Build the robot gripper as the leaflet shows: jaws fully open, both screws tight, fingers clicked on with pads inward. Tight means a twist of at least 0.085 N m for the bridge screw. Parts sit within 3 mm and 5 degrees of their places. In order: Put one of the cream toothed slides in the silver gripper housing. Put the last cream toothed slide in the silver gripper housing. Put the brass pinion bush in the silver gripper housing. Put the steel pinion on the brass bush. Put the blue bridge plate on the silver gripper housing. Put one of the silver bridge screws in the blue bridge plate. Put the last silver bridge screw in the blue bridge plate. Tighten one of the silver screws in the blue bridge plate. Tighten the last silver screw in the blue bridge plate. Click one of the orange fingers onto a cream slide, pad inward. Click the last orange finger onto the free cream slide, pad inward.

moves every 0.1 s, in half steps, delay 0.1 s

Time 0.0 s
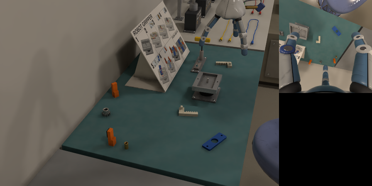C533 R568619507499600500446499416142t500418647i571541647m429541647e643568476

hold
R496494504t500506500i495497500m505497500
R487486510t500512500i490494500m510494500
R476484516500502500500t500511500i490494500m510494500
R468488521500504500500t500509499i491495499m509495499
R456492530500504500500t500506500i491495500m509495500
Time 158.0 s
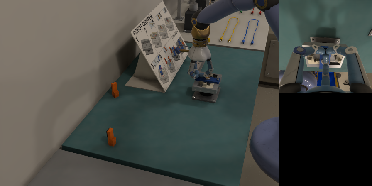C533 R555684564500600500586500551004t500490633i509505633m492505632e594583505

R500500500502608499500
R500498500503608501500
R500498500503610501500
R500498500500610500500
R500498500500602500500
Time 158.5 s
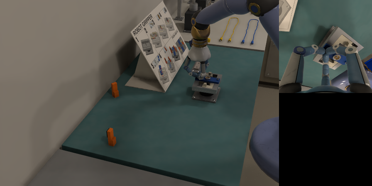C533 R555684564500600500588500452004t500490633i509505633m492505632e589586500

R502498499500564500500
hold
hold
R503498501502500499500
hold
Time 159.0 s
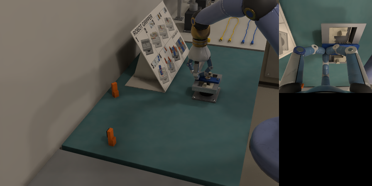C533 R555684564500600499563500422004t500490633i509505633m492505632e587586498

hold
R501498502500494500500t500506496i494496496m506495495
R500498500500486500500t500502499i498499499m502498499
R500498500498466501500t500499500i501500500m499500500
R500500500498442501500t500498500i501501500m499501500
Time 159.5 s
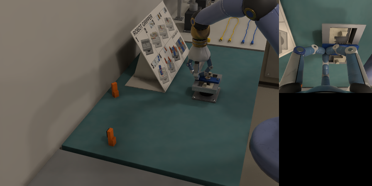C533 R555684564500600500569500427004t500489633i509505633m492504633e588586499

R503500501500418500500t500497500i502501500m498502500
R502500499499402498500t500497500i503502500m497502500
R500500500497394499500t500496500i504502500m496502500
R498500501498392501500
R500500500498392501500t500499500
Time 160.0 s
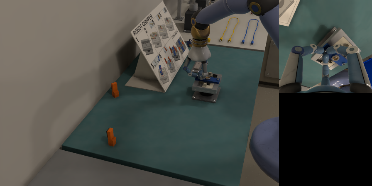C533 R555684564501600499600499504012t500485633i512506632m488507633e593584503

R501500497500392500500m499501500
R500500500499392498500
R500498500497392499500
R500500500498390501500
R500500500498390501500
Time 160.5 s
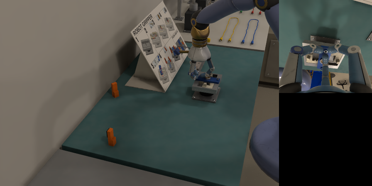C533 R555684564501600500548500588014t500485633i514507632m487508632e598582507

R500500500499392498500
R498500501499394498500
R500500500498392501500
R500500500498392501500
R500498500497392499500
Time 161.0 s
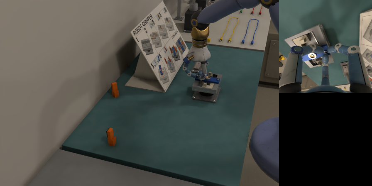C533 R555684564500600501450500586014t500485633i514507632m487508633e602582511

R500498500499390498500
R500500500500392500500
R500500500498392501500
R500500500497394499500
R500500500499392498500
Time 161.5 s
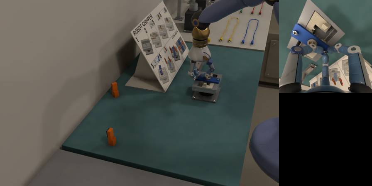C533 R555684564500600500400500501014t500485633i514507632m487508633e607582515

R500500500500392500500
R500500500498400501500
R500500500500438500500
R499500498500480500500
hold
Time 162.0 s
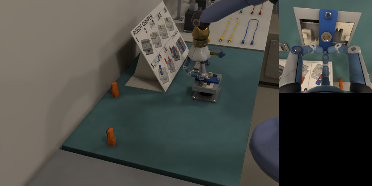C533 R555684564500600500429500430014t500485633i514507632m487508633e609582518

hold
R501500502500504500500t500503500i497499500m502499500
R501500502500506500500t500505500i495498500m504497500
R501500502500510500500t500505500
R500500500500514500500t500505500i495498500m504497500
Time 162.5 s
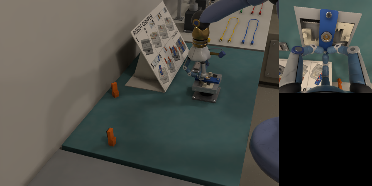C533 R555684564500600500427500432008t500488633i511506633m489506633e609582518

R500498500500520500500t500499500i498499500m501500500
R500500500500526500500t500506495i493496494m508496494
R498500501500532500500t500512490i486491486m515492486
R500500500500538500500t500515488i482489482m519489482
R500500500500546500500i481489482
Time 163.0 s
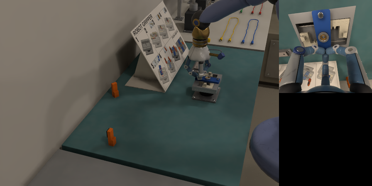C533 R555684564500600500413500451004t500490632i509505632m491505632e608582517

R500500500500556500500t500515488i481489481m519488481
R500500500500576500500
R500500500500598500500
R500500500500608500500
R500500500500608500500
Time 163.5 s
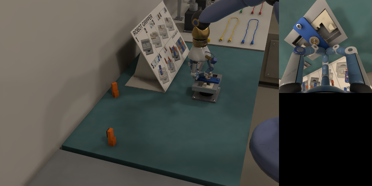C533 R555684564500600500402500521004t500490632i508505632m491505632e605582514

R500500500502608499500
R500498500502608499500
R500498500501608502500
R500498500501600502500
R500498500500562500500
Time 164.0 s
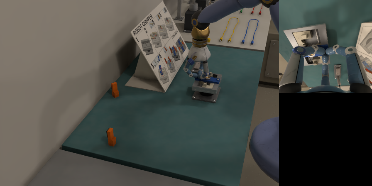C533 R555684564500600500467500594004t500490632i508505632m491505632e601582510

R500498500500522500500
hold
hold
hold
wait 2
R500496500
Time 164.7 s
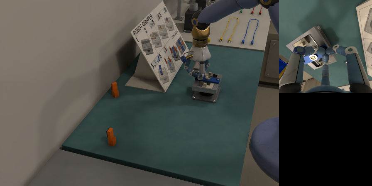C533 R555684564500600500484500599004t500490632i508505632m491505632e600582510

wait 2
R500496500502524499500e503500501
R500496500502550499500
R500496500500576500500
R500496500500588500500
R500498500500558500500t500515488i480489479m517488482
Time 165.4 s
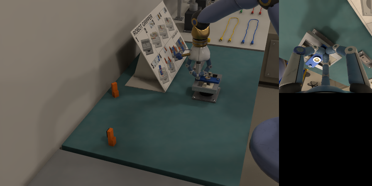C533 R555684564500600500535500594002t500491632i509504632m492505632e599582508

R500498500500522500500i481490481
hold
hold
R500498500502522499500
R500498500502546499500
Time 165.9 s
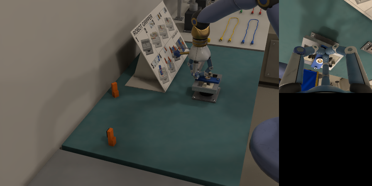C533 R555684564500600500549500587003t500490632i509504632m492505632e598582508

R500498500500548500500
R500498500500538500500
R500498500500522500500
Ri479491480m517486481
hold
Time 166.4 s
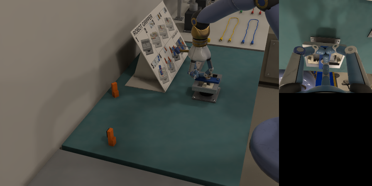C533 R555684564500600500572500570004t500490632i510503632m493506632e597583507

hold
R500498500500524500500
R500498500500546500500
R500498500502548499500
R500498500502538499500i478492479m516484480
R500500500500522500500
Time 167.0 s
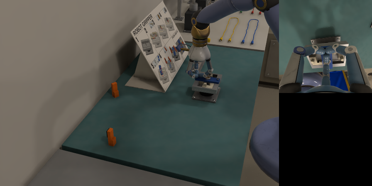C533 R555684564500600500588500547004t500490632i510503633m493507633e595583505

hold
Ri477494479m516482480
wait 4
Rt500514489i476495479m515481480
R501502502
hold
hold
R500502500500524500500
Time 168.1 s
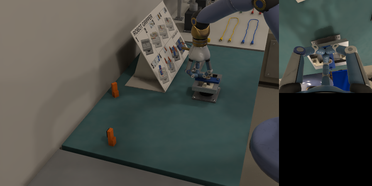C533 R555684564500600500591500542004t500490633i510503633m492506633e595583505

R500502500500546500500
R500502500502548499500
R500502500502540499500i476495479
R500502500500524500500
hold
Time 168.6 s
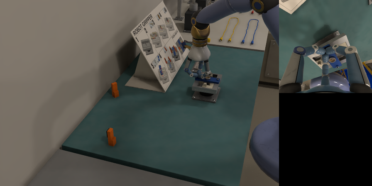C533 R555684564500600500600500509003t500490633i509504632m491504632e593584503

hold
R500502500500522500500
R500502500500544500500
R500502500502548499500
R500502500502538499500
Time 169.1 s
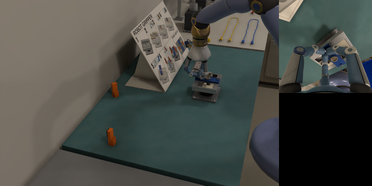C533 R555684564500600499599500487003t500490632i508505632m491503632e592584502

R500502500500522500500
hold
R500502500500504500500
hold
hold
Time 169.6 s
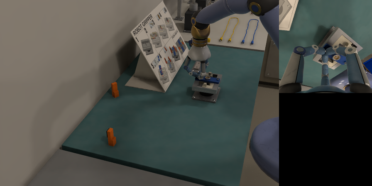C533 R555684564500600500596500473003t500490632i508505632m491503632e591585502

Rt500511492i484493486m514490486
Rt500504498i494498496m505496496
Rt500499500i501500500m499500500
Rt500498500i501501500m499501500
Rt500497500i502501500m498501500
Rt500497500i503502500m497502500
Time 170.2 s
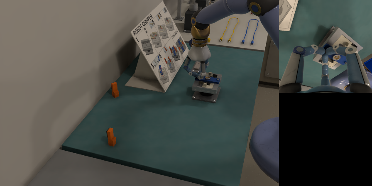C533 R555684564500600500596500473005t500489632i509505632m490504632e591585502

Rt500496500i503502500m496502500
Ri503502500m497502500
hold
Rm499502500
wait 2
R500484500t500499500i502501500
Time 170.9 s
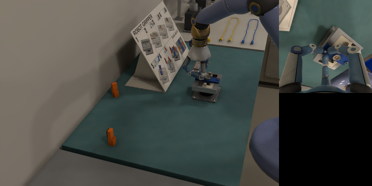C533 R555684564500600500596500473014t500485632i513508632m486507632e591585502

R500468500
R500458500
R500456500
R500470500
hold
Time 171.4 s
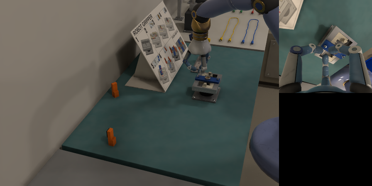C533 R555675564500600500596500473016t500484632i514509632m486508632e594582500

hold
hold
Rt500499501i500500501m499501501
Rt500492507i506503507m493504507
Rt500474515i524513516m475514516
Rt500450515i542524516m457525516
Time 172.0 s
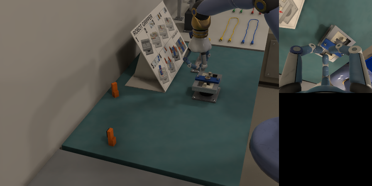C533 R555675564500600500596500473024t500479637i517510636m483510636e594582500

Rt500449508i544526508m456526508
Rt500463500i536521499m464521499
Rt500479496
hold
Rt500496499
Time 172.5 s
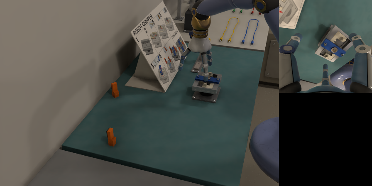C533 R555675564500600500596500473142t500420647i569540647m431540647e594582500

Rt500499500
hold
R496498498500498500500t500506500i498499500m502499500
R480496480500490500500t500513500i493496500m507496500
R458494458501480502500t500512500i490494500m510494500
